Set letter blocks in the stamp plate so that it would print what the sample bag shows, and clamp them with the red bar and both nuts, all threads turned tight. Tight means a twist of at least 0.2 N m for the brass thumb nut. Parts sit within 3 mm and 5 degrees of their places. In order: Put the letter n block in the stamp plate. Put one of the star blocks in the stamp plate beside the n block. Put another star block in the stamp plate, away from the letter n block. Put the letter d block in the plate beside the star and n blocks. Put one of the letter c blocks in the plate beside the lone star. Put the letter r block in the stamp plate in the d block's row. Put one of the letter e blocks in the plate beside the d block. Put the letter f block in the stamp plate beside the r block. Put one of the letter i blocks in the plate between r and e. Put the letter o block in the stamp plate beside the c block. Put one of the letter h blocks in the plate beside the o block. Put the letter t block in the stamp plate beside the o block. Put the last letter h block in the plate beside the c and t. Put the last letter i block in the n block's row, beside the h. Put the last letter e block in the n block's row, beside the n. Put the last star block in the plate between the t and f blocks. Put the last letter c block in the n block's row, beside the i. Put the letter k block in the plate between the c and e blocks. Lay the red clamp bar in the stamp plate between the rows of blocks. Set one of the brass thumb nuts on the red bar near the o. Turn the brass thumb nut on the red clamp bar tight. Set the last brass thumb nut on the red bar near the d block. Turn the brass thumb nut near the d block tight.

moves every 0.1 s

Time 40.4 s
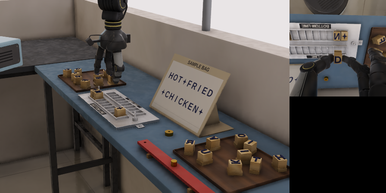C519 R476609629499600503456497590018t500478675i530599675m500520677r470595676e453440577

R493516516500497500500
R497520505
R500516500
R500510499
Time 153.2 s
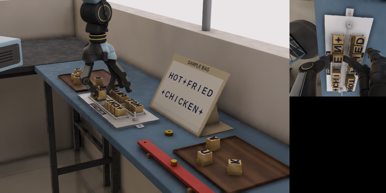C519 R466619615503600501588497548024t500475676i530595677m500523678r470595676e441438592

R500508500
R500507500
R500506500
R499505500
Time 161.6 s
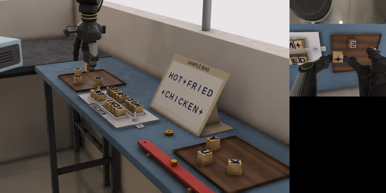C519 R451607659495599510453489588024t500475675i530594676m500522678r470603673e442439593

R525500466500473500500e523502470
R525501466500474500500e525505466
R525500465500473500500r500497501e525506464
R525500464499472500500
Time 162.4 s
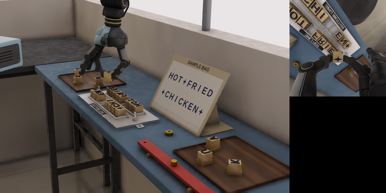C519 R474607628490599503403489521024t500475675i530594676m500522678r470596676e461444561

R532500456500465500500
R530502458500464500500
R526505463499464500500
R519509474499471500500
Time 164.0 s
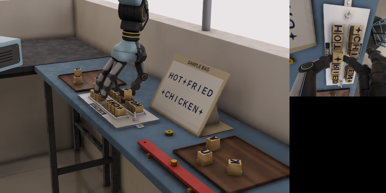C519 R489616605491599495413489452024t500475675i530594676m500522678r470595676e473454542

R500516500
R500512500
R500509500
R500507500
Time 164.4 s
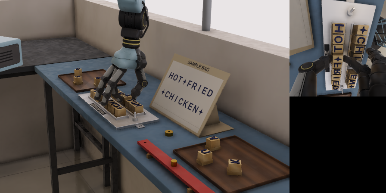C519 R489621605491599495413489452024t500475675i530594676m500522678r470595676e476458545

R500505500
R500505500
R500504500
R500503500
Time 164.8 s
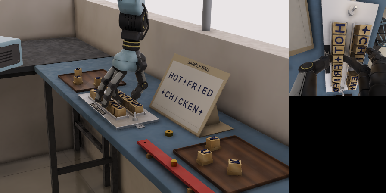C519 R489623605491599495413490452024t500475675i530594676m500522678r470595676e477459546

R499502500
hold
hold
R499501500t500506498m500490497
Rt500501500m500499500
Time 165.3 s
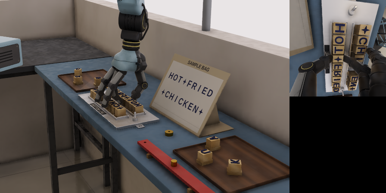C519 R489623605491599495413490452024t500475675i530594676m500523678r470595676e477459546

Rt500499500m500501500
Rt500499500
Rt500499500m500500499
Rt500498500m500501500
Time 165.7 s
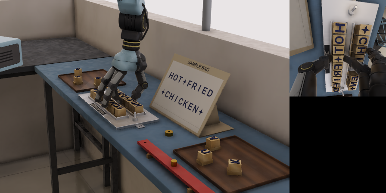C519 R489623606491599495413490452027t500473675i530594676m500524678r470595676e477459546

R500500500t500496500m500503500
Rt500495500m500504500
R499497499m500504500
R499493499t500499500
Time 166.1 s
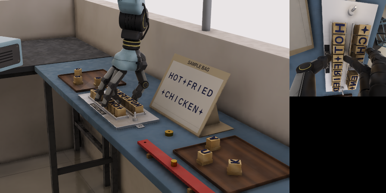C519 R489622605491599495413489452035t500469675i530594676m500527678r470595676e477459545

R499485500t500501500m500503500
R500478501500501500500t500501500i500510495r500510495
R497478505500504500500t500499500i500517491r500517491
R493482511500509500500i500517491r500517490
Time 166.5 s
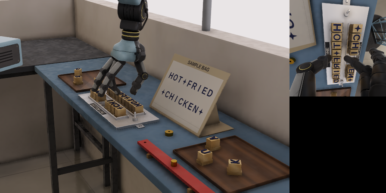C519 R489615606491599495412490455036t500470675i530602673m500529678r470603672e472454543

R487487523500518500500i500516490r500516489e491490513
R481491532500527500500i500514489r500514489
R476496541500530499500i500512491r500511492
R472499548500530499500r500507494
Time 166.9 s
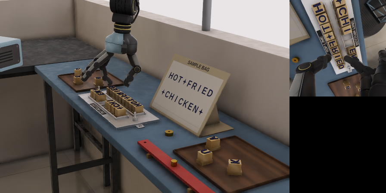C519 R480611622491600499401491494037t500469676i530622659m500529678r470623658e468449554

R471500549500529499500i500504497
R472500546500528499500i500501499
R473499544500527500500r500505496
R474499544500526500500r500505496
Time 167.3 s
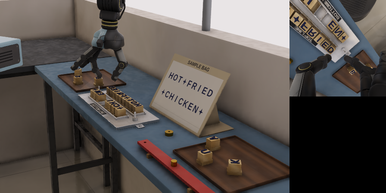C519 R468611642492600502407492535037t500468676i530624657m500529678r470621660e460446574

R474500543500525499500
R474500543500525499500
R474500542500526499500
R475499542500526499500
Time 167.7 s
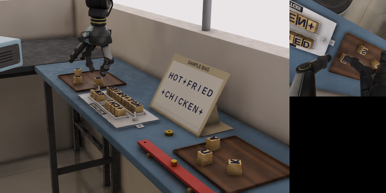C519 R456611660495600505427493568037t500468676i530624657m500529678r470624657e450445593

R474499543500525499500
R474500543500525499500
R475500543499525499500
R474500543499526500500
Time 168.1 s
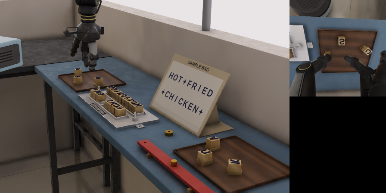C519 R447611677497600505454494589037t500468676i530624657m500529678r470625657e437446610

R473500545500527500500
R473500545500527499500
R474501543499528499500
R477503537499529500500
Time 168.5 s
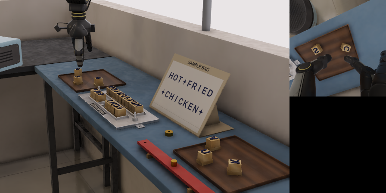C519 R434611698500600504500496600038t500468676i530624657m500529678r470625657e422449624

R484506527500522500500
R491508516500514499500
R496510507
R498510503501502500500
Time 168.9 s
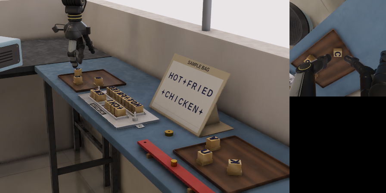C519 R430615704501600503518497598038t500468676i530624657m500529678r470625657e415454632

R500507500501500500500
R500503499
hold
hold
hold
